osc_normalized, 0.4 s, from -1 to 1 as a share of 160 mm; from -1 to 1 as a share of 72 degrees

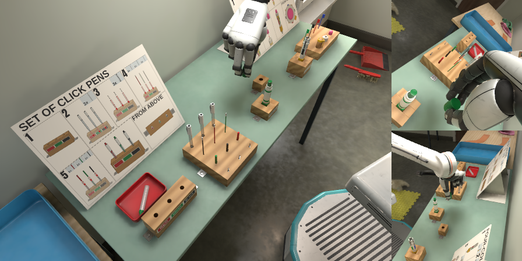R 608 289 174, 2 1 -100, -52 85 0, 15, tips 21 47 176, 34 82 178, 9 84 177, -14 59 80, -31 59 73. Camera 55 743 733, 57 -26 -78, -47 -88 -5

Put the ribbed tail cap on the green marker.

[-0.289, -0.236, 0.046, -0.004, -0.001, 0.201, 1.00, 0.000, 0.000, 0.000, 0.000, 0.000, 0.000, 0.000, 0.000, 0.000, 0.000, 0.000, 0.000, 0.000, 0.000, 0.000]
